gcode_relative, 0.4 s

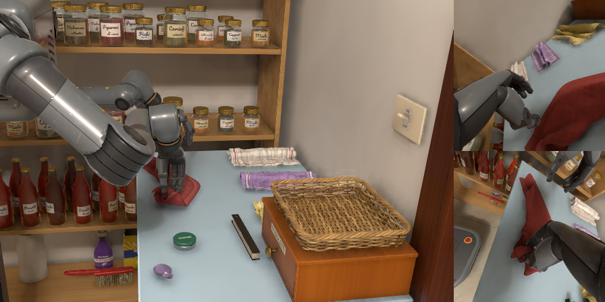R 395 53 51, -9 -28 -95, 33 89 -30, 1, tips 18 41 122, 25 59 124, 6 59 125, -13 54 121. L 438 277 103, 9 0 -100, -99 -8 -9, 49, tips 16 -14 123, 27 -80 124, 6 -80 124, -16 -80 121. Base. Camera 342 -1144 630, 17 92 -36, 99 -16 4

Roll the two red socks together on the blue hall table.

T1 G91 G1 X7.3 Y23.6 Z4.8 A-11.8 B4.8 C-0.1 S0.0
T1 M100 (index) -0.1 -1.2 0.1
T1 M100 (middle) 0.0 -1.3 0.2
T1 M100 (ring) 0.2 -1.3 0.2
T2 G91 G1 X0.0 Y0.0 Z0.0 A0.0 B0.0 C0.0 S49.5
